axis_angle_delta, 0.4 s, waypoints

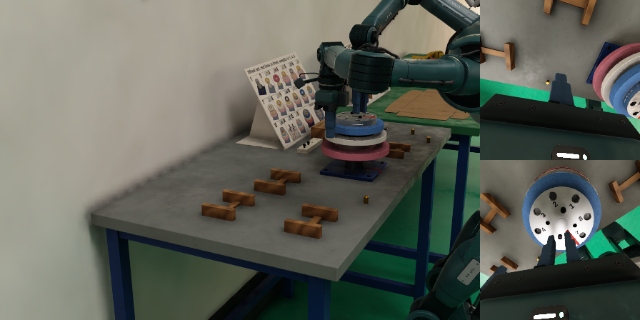R 378 50 196, 1 0 -100, -44 -90 -1, 18. L 394 245 172, 0 1 -100, 1 -100 -1, 0. Base. Camera -165 1730 620, 47 -83 -31, -88 -48 -3

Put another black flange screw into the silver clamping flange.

right position: 5.5 -3.9 0.8; rotation: -0.02 -0.01 1.00 22.8
left position: 0.0 0.0 0.0; gripper: 0.1
base: 0.0 0.0 0.0
